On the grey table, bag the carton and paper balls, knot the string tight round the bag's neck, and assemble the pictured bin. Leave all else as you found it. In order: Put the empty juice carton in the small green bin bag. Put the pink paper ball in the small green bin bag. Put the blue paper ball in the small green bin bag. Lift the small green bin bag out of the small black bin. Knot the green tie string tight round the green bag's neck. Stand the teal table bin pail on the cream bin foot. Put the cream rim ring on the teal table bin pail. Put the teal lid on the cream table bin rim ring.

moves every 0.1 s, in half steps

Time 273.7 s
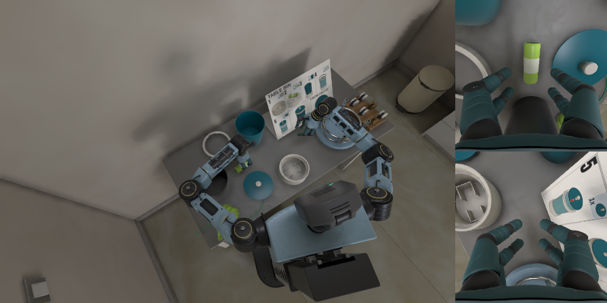C566 R570796405463593493482500598026t519479631i519521631m481521631r481479631e635754347 L489804367500600500560500420059t518537631i519462631m481462631r481537631e440741308

L502568501501508502500
L502570501
L502568499500502500500
L501564498
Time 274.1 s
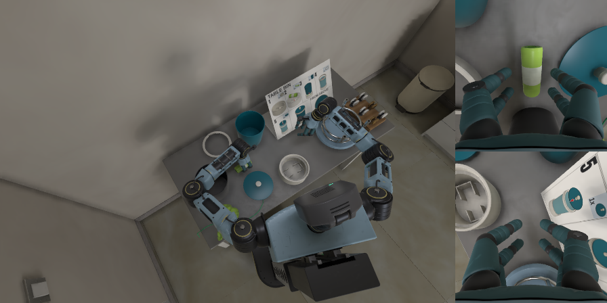C566 R570796405463593493482500598026t519479631i519521631m481521631r481479631e635754347 L489814367499600500558500418059t518537631i519462631m481462631r481537631e443746308

L499542498
L499520498
hold
hold
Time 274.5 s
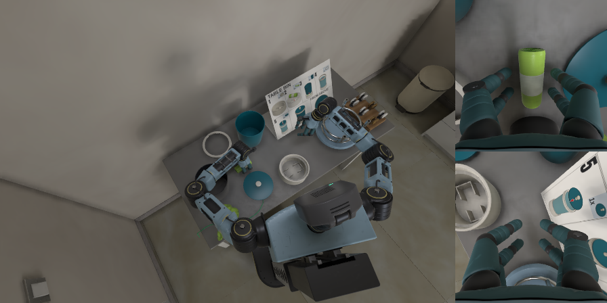C566 R570796405463593493482500598026t519479631i519521631m481521631r481479631e635754347 L489821367499600500557500418059t518537631i519462631m481462631r481537631e444748308

hold
Lt500495500i500505500m500505500r500495500
hold
Lt500495500i500505500m500505500r500495500
Lt500495500i500505500m500505500r500495500
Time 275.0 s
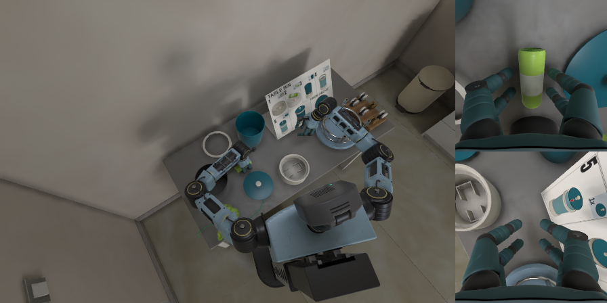C566 R570796405463593493482500598026t519479631i519521631m481521631r481479631e635754347 L489821367499600500557500418050t518533631i519466631m481466631r481533631e444748308

Lt500495500i500505500m500505500r500495500
Lt500495500i500505500m500505500r500495500
Lt500495500i500505500m500505500r500495500
Lt500495500i500505500m500505500r500494500
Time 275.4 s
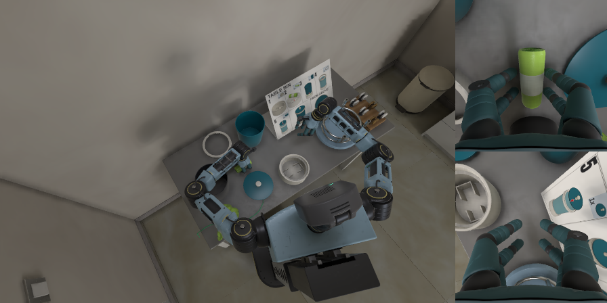C566 R570796405463593493482500598026t519479631i519521631m481521631r481479631e635754347 L489821367499600500557500418041t518528631i519471631m481471631r481529631e444748308

Lt500495500i500505500m500505500r500494500
Lt500495500i500505500m500505500r500494500
Lt500498499i500504499m500503499r500496499
Lt500493498i500512497m500511497r500489497
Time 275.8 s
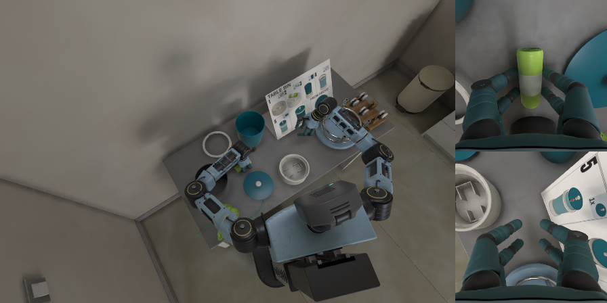C566 R570796405463593493482500598026t519479631i519521631m481521631r481479631e635754347 L489821367499600500557500418034t518523631i519474632m481474631r481524632e444748308

Lt500489496i500519494m500518494r500482494
Lt500487496i500521493m500520493r500480493
Lm500519494
Li500518494
Lt500490497r500483494
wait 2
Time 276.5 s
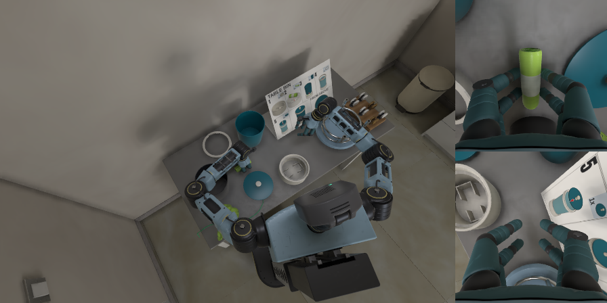C566 R570796405463593493482500598026t519479631i519521631m481521631r481479631e635754347 L489821367499600500557500418026t518520630i519478630m481478630r481521631e444748308

L513462496e498482507
L532426495500502500500e500470515
L562410492
L588418489500504500500
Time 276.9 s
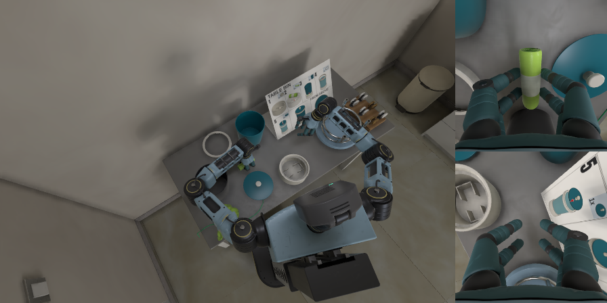C566 R569796405463593493482500598026t519479631i519521631m481521631r481479631e635754347 L494812367499600500557500418026t518520630i519478630m481478630r481521631e444744310

L606430485500504500500
L614438485500504500500
L618452484500504500500
L622466483500504500500e574496553
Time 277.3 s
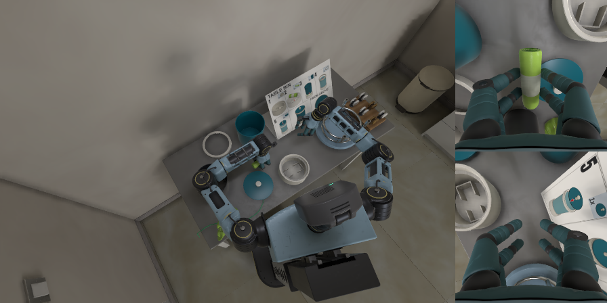C566 R570796405463593493482500598026t519479631i519521631m481521631r481479631e635754347 L513801365499600500555501416026t518520630i519478630m481478630r481521631e452743319

L626482482499504498500e586502552
L630490480499504498500e593502548
L630494482499504498500
L630494482502504499500
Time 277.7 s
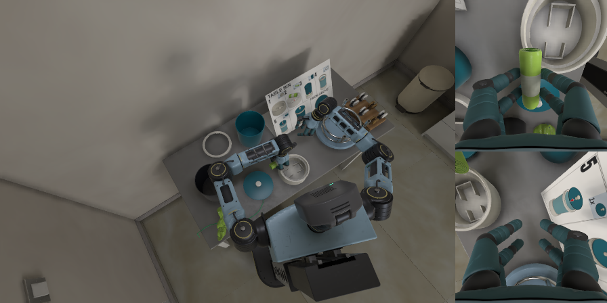C566 R570796405463593493482500598026t519479631i519521631m481521631r481479631e635754347 L539798362499600500553500415026t518520630i519478630m481478630r481521631e468743327

L630492482502504499500
L622492483501504498500
L586494487501504498500
hold
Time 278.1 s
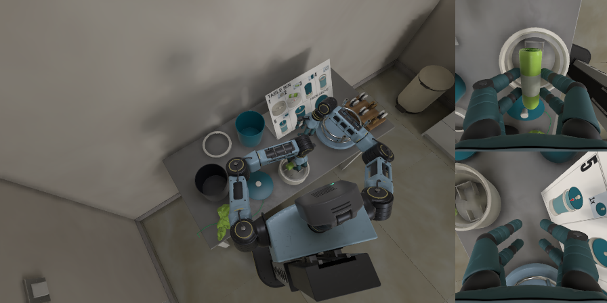C566 R570796405463593493482500598026t519479631i519521631m481521631r481479631e635754347 L558797360499600500550500414026t518520630i519478630m481478630r481521631e486743332

hold
hold
hold
hold
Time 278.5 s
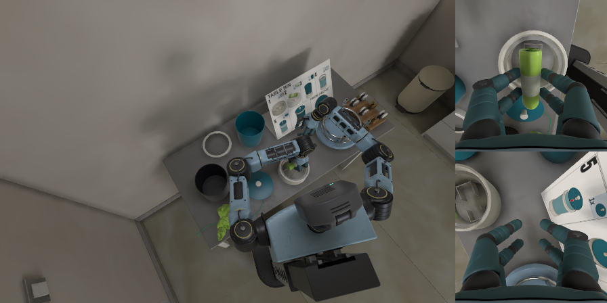C566 R570796405463593493482500598026t519479631i519521631m481521631r481479631e635754347 L558797360500600500550500414026t518520630i519478630m481478630r481521631e487743332

hold
L498520492
L497542488498500501500
L497558488e502522493
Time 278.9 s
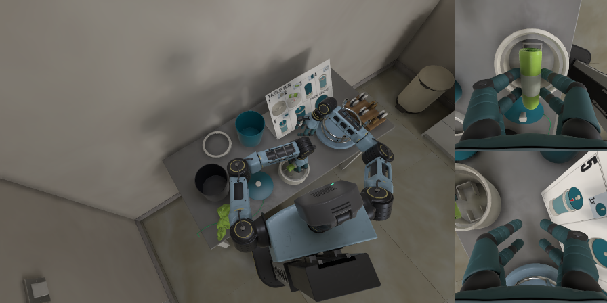C566 R570796405463593493482500598026t519479631i519521631m481521631r481479631e635754347 L558801359500600500550500414026t518520630i519478630m481478630r481521631e487745331

L498562494e505518494
L499562496e504520493
L499558496
L497538497
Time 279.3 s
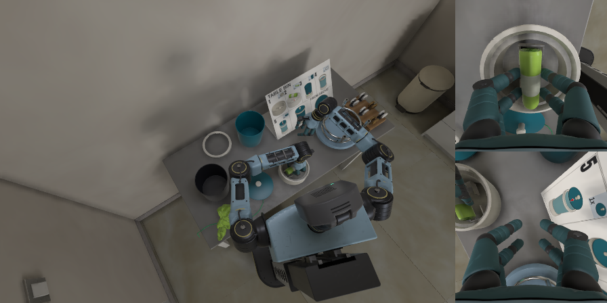C566 R570796405463593493482500598026t519479631i519521631m481521631r481479631e635754347 L558813358499600499550500414026t518520630i519478630m481478630r481521631e488749330

hold
L498504499
hold
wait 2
L499502498
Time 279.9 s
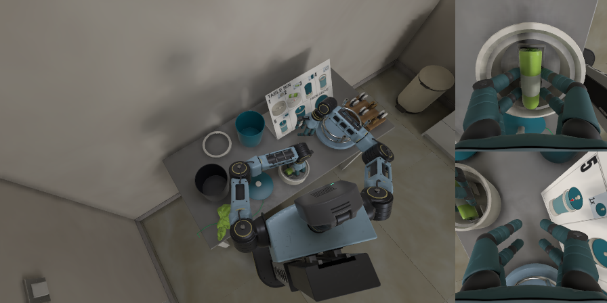C566 R570796405463593493482500598026t519479631i519521631m481521631r481479631e635754347 L558814358499600499550500414026t518520630i519478630m481478630r481521631e488750330

L499508498
L499512498
L499512498
L499512496
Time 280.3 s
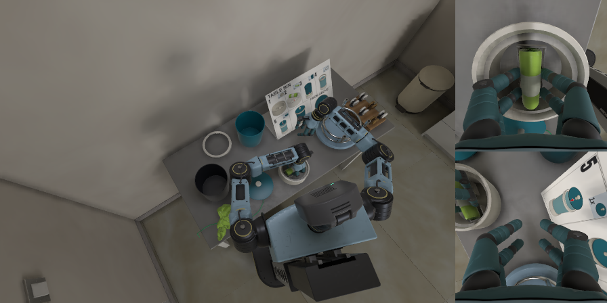C566 R570796405463593493482500598026t519479631i519521631m481521631r481479631e635754347 L558816359499600499550500414026t518520630i519478630m481478630r481521631e489751329

L497512497
L498514499
L498514499
L499514498
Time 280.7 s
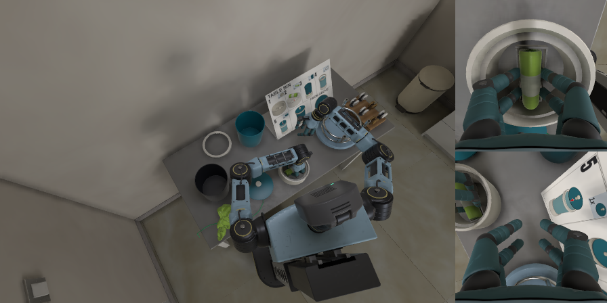C566 R570796405463593493482500598026t519479631i519521631m481521631r481479631e635754347 L558819359499600499550500414026t518520630i519478631m481478630r481520630e489752329

L499498498
hold
hold
hold
hold
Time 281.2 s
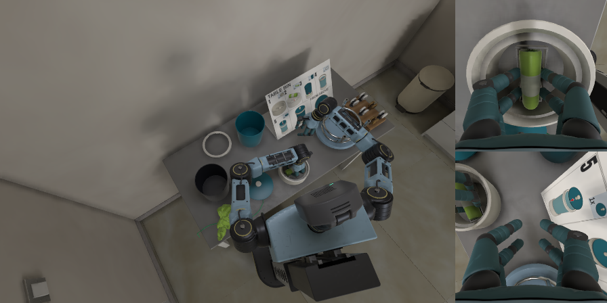C566 R570796405463593493482500598026t519479631i519521631m481521631r481479631e635754348 L558819359499600499550500414026t518520630i519478631m481478630r481520630e489752329

hold
Lt500492498i500516495m500515495r500486495
Lt500497499i500507498m500507498r500493498
Lt500501500i500499500m500499500r500501500
Lt500502500i500497500m500497500r500502500
L499500496t500504500i500496500m500496500r500504500
Lt500508500i500493500m500493500r500508500
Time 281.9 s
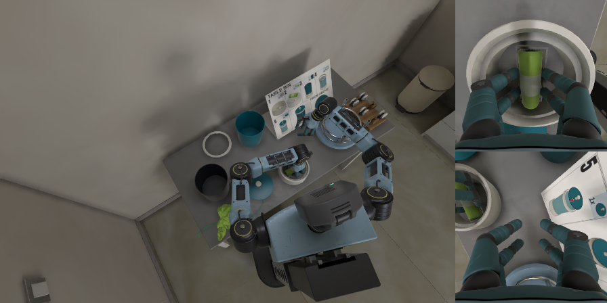C566 R570796405463593493482500598026t519479631i519521631m481521631r481479631e635754347 L558819359499600499550500414031t518522630i519475631m481475631r481523631e489752329

Lt500509500i500493500m500493500r500509500
Lt500506500i500496500m500496500r500506500
hold
Lt500500501
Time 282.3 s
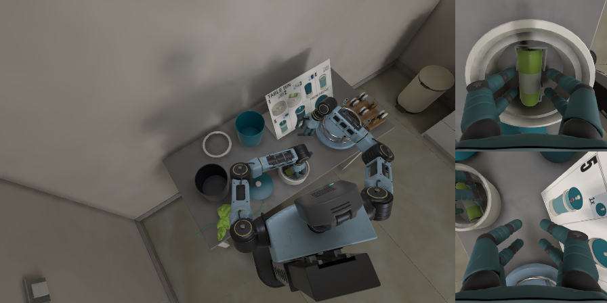C566 R570796405463593493482500598026t519479631i519521631m481521631r481479631e635754347 L558819358499600499550500414046t518531630i519469631m481469631r481531631e489752329

hold
hold
hold
hold
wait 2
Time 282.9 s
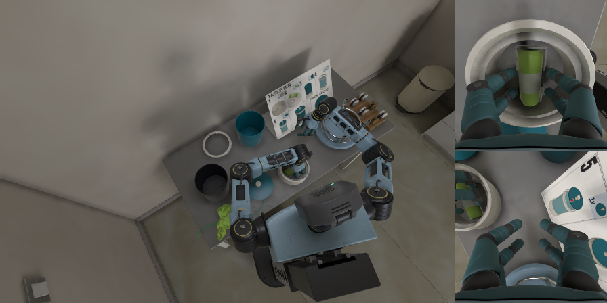C566 R570796405463593493482500598026t519479631i519521631m481521631r481479631e635754347 L558819358499600499550500414046t518531631i519469631m481469631r481531631e489752329

L498452499t500495500i500505501m500504501r500496501
L496410499
L484388503504508499500i500505500m500504500r500495500
L466396506506516500500t500497499i500505499m500505499r500495499
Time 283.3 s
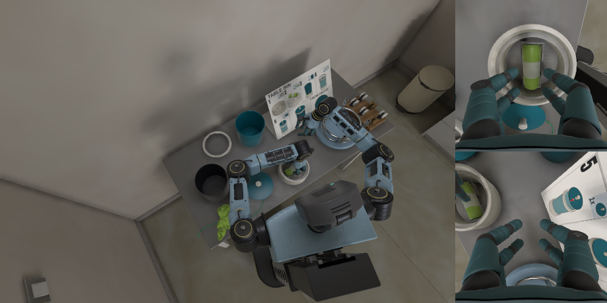C566 R570796405463593493482500598026t519479631i519521631m481521631r481479631e635754347 L557805359500600501548501412036t518526631i519474631m481473631r481527631e486748330

L443414513510528499500t500499500i500501500m500502500r500498500
L424428518512536499500e425456499
L413438522512540499500
L409442523515542500500
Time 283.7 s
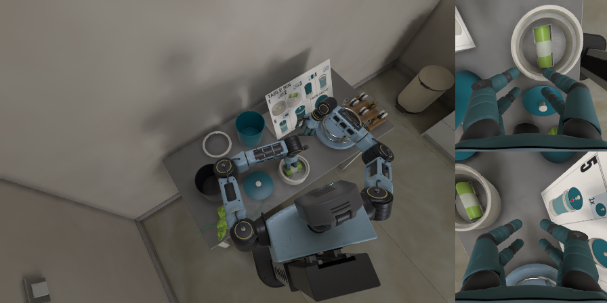C566 R570796405463593493482500598026t519479631i519521631m481521631r481479631e635754347 L544792362502600508529507405035t518525631i519474631m481475631r481526631e474740330

L407446523515544500500
L407448525515544500500
L407456530515544500500
L408464534514544498500
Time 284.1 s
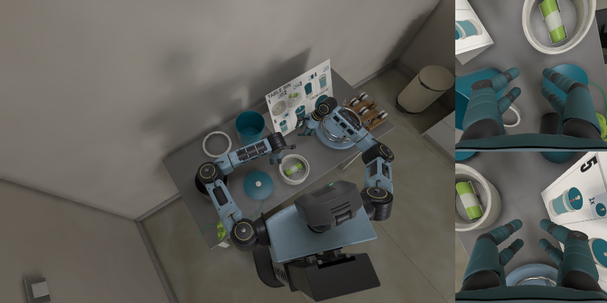C566 R570796405463593493482500598026t519479631i519521631m481521631r481479631e635754347 L528784367506598516503516401035t518525631i519474631m481475631r481526631e459736325

L407476540514544498500
L407484544514542498500
L406492551515542500500
L408494556515542500500
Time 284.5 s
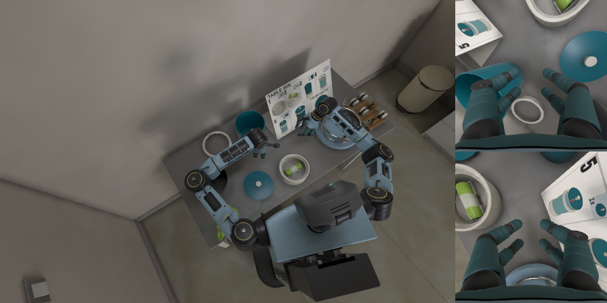C566 R570796405463593493482500598026t519479631i519521631m481521631r481479631e635754347 L512781376512597522478524406035t518525631i519474631m481475631r481526631e447734317

L414496561516544499500e466492468
L417494566516544499500
L421492571516544499500
L424490575516542499500
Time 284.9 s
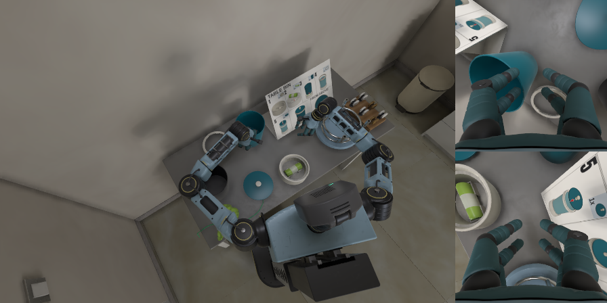C566 R570796405463593493482500598026t519479631i519521631m481521631r481479631e635754347 L498780388520594526454533417035t518525631i519474631m481475631r481526631e442733312

L426490576516542497500
L432490572516540497500
L453492552512528499500
hold
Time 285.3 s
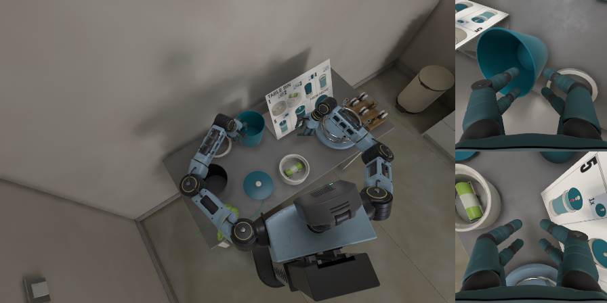C566 R569796405463593493482500598026t519479631i519521631m481521631r481479631e635754347 L487779399527592529439540431035t518525631i519474631m481475631r481526631e443734312

L495496506502506501500
L501498498
hold
hold
hold
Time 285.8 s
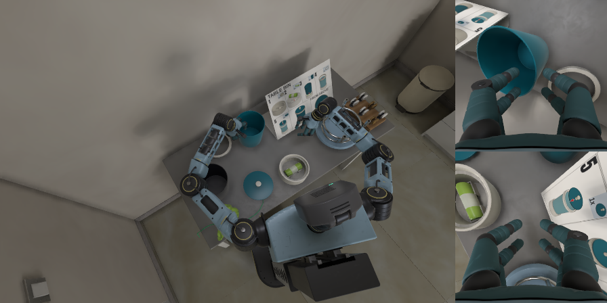C566 R570796405463593493482500598026t519479631i519521631m481521631r481479631e635754347 L487779400527592529438540433035t518525631i519474631m481475631r481526631e443734313

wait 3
L501498498
hold
hold
L509520502501498502500
L517540508
L517558508
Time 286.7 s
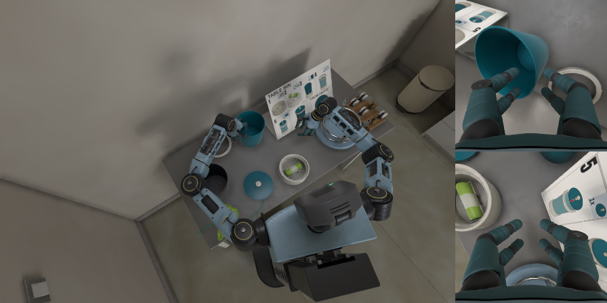C566 R570796405463593493482500598026t519479631i519521631m481521631r481479631e635754347 L488782400526592529438539432035t518525631i519474631m481475631r481526631e444735314

L512562505
L504562501
L502564499e509520503
L502564499
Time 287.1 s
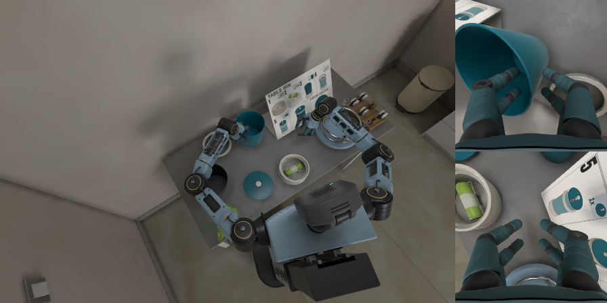C566 R570796405463593493482500598026t519479631i519521631m481521631r481479631e635754347 L490791401526592529438539432035t518525631i519474631m481475631r481526631e446739314

L502560499
L502542499
hold
hold
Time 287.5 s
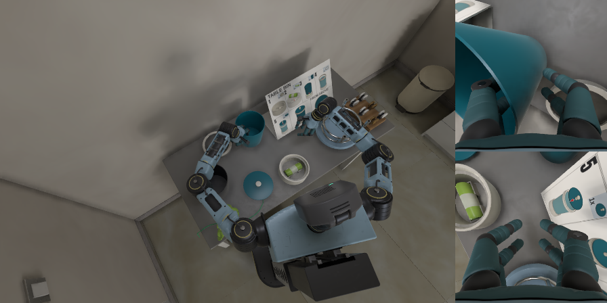C566 R570796405463593493482500598026t519479631i519521631m481521631r481479631e635754347 L490801402526592529438539432035t518525631i519474631m481475631r481526631e447742315

hold
hold
Lt500495500i500506500m500505500r500494500
hold
Lt500495500i500506500m500505500r500494500
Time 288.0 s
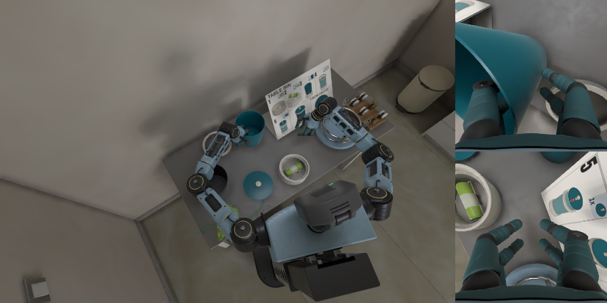C566 R570796405463593493482500598026t519479631i519521631m481521631r481479631e635754347 L490801402526592529438539432028t518522631i519478631m481478631r481522631e447742315

Lt500495500i500506500m500505500r500494500
Lt500495500i500506500m500505500r500494500
Lt500495500i500506500m500505500r500494500
Lt500495500i500506500m500505500r500494500
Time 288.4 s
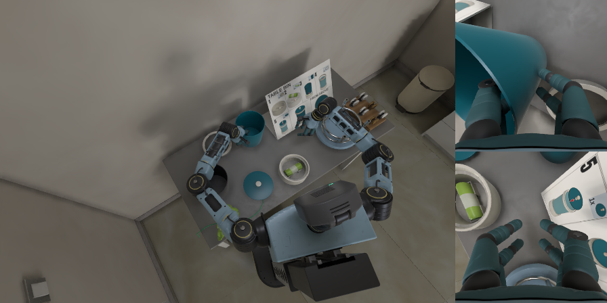C566 R570796405463593493482500598026t519479631i519521631m481521631r481479631e635754347 L490801402526592529438539432017t518517631i519483631m481482631r481516631e447742315

Lt500495500i500506500m500505500r500499500
Lt500494500i500506500m500505500
Lt500494500i500506500m500505500
Lt501500500i500506500m500505500
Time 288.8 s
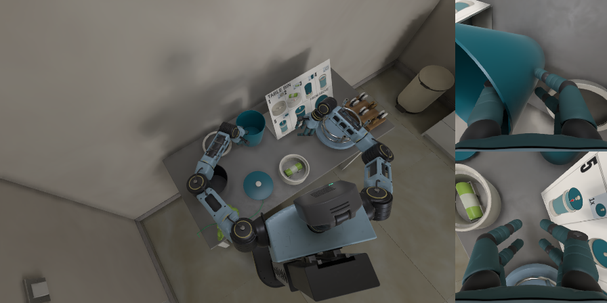C566 R570796405463593493482500598026t519479631i519521631m481521631r481479631e635754347 L490801402526592529438539432003t518510632i519491632m481489631r481514632e447742315

Li500501500m500505500
Lt500502499m500505500
Lt500493497i500509496m500507497r500492497
Lt500483493i500522488m500519489r500478490
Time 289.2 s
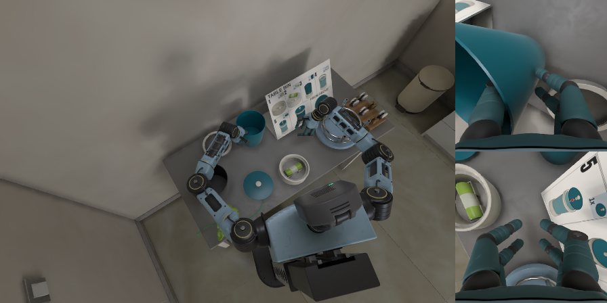C566 R570796405463593493482500598026t519479631i519521631m481521631r481479631e635754347 L490801402526592529438539432002t519511631i519493631m481493631r481514631e447742315

Lt500483493i500523487m500520488r500477489
Lt500482491i500525484m500522486r500478488
Lt500482491i500527483m500523485r500477487
hold
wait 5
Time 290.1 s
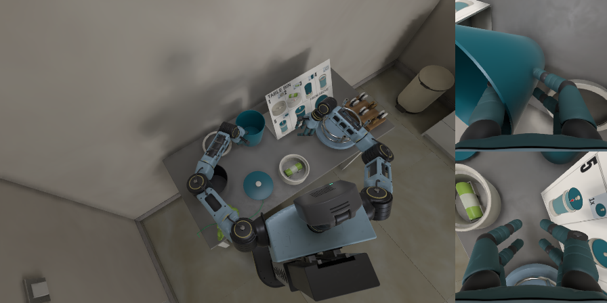C566 R570796405463593493482500598026t519479631i519521631m481521631r481479631e635754347 L490801402526592529438539432000t519508630i519495631m481495630r481509630e447742315

R507482489507488496500 L504464493
R516464483514474492500 L511434486
R522450477517464489500 L528422469
R524448474519462486500 L545432449t500480490i500530479m500526483r500475485
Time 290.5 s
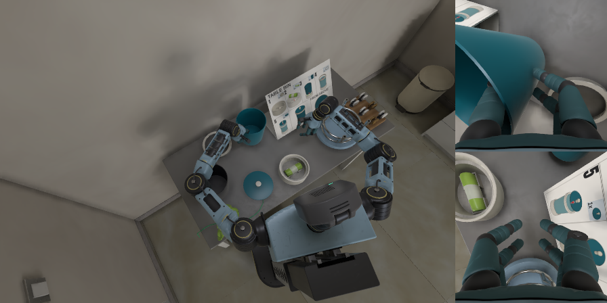C566 R572791403467594495470494595026t519479631i519521631m481521631r481479631e638752347 L492793400526592529438539432000t519508630i519495631m481495630r481509630e445739314

R522448475519462486500 L559442437t500478487i500533475m500529479r500471481
R522448475519462486500 L561448432t500476486i500536472m500532476r500469479
R522448475517462487500 L563452431e490482495
R522450475517462487500 L565456431e493482496
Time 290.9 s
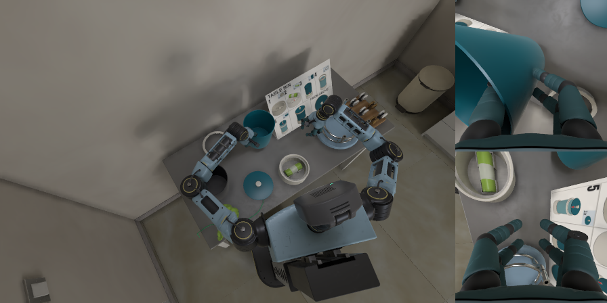C566 R576782399476597500448487585026t519479631i519521631m481521631r481479631e642748347 L502784389525592529438539432000t519508630i519495631m481495630r481509629e442736312

R522448475517462489500 L566464428t499477486m500531476e498486501
R522448475517462489500 L568472428e501492502
R522448475519462486500 L570484425e506498507
R522448475519462486500 L571490423499502498500e512500511
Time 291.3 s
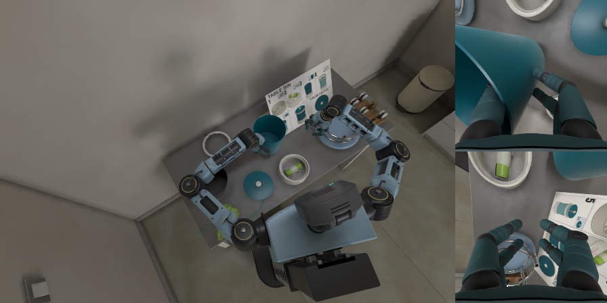C566 R580773395482598506429483568026t519479631i519521631m481521631r481479631e646744346 L514779377525592529438539432000t519508630i519495631m481495630r481509629e442734312

R522450475519462486500 L571494423e512500513
R522448475517462487500 L571494423
R522450475517462487500 L572496425
R522448475519462488500 L571496423
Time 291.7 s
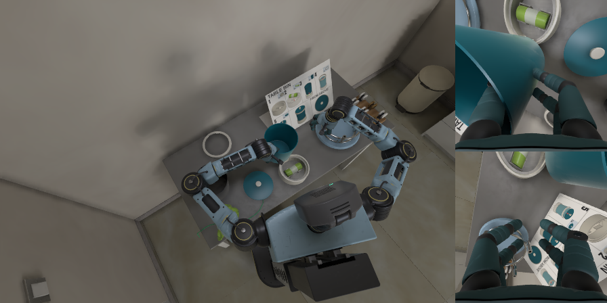C566 R584764392488598514414482548026t519479631i519521631m481521631r481479631e649740344 L527778364526592529438539432000t519508630i519495631m481495630r481509629e444734314

R524450474519462488500 L571494423
R524448474519462486500 L571492423
R522448475519462486500e527464484 L571492423
R522450475517462487500e528458481 L566494428
